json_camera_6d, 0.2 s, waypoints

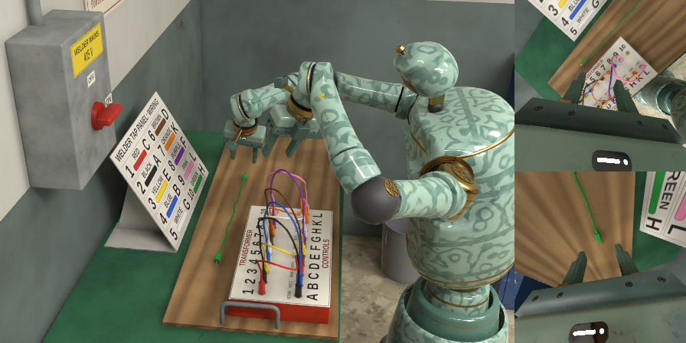R -39 -43 1931, -4 63 77, -98 -18 9, 52. L 48 -47 1515, -36 68 64, 88 1 48, 52. Base. Camera 993, 1 -88 -48
{"right": {"position": [-0.039, -0.043, 1.931], "rotation": [-0.201, 0.752, -0.628, -0.979, -0.182, 0.095], "gripper": 0.052}, "left": {"position": [0.048, -0.047, 1.515], "rotation": [-0.318, -0.731, 0.604, 0.879, 0.012, 0.477], "gripper": 0.052}, "base": [0.000, 0.000, 0.000]}

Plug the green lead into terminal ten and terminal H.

{"right": {"position": [-0.041, -0.022, 1.946], "rotation": [-0.156, 0.848, -0.507, -0.987, -0.116, 0.110], "gripper": 0.052}, "left": {"position": [0.044, -0.032, 1.499], "rotation": [-0.314, -0.684, 0.659, 0.902, 0.001, 0.431], "gripper": 0.052}, "base": [0.000, 0.000, 0.000]}
